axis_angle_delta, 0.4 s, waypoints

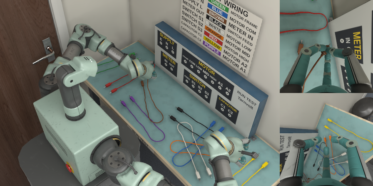R 489 -372 201, 64 -6 -77, -76 6 -64, 30, tips 0 -23 146, 20 11 146, -20 11 147. L 585 281 80, 66 28 -70, 65 27 71, 3, tips 0 6 141, 11 -2 144, -11 -2 144. Base. Camera -261 -752 1411, 40 54 -75, 78 -62 -3

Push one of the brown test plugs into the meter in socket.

right position: 0.0 0.0 0.0; rotation: -0.08 -0.11 -0.99 0.4; gripper: 3.0; thumb: 0.0 -0.1 -0.1; index: 0.0 0.0 0.0; middle: -0.1 0.0 0.0
left position: 4.1 0.5 -0.6; rotation: 0.08 -0.38 -0.92 24.0; gripper: 2.6; thumb: 0.0 -1.5 -1.1; index: -3.6 1.3 -3.1; middle: 3.7 1.3 -3.2
base: 0.0 0.0 0.0
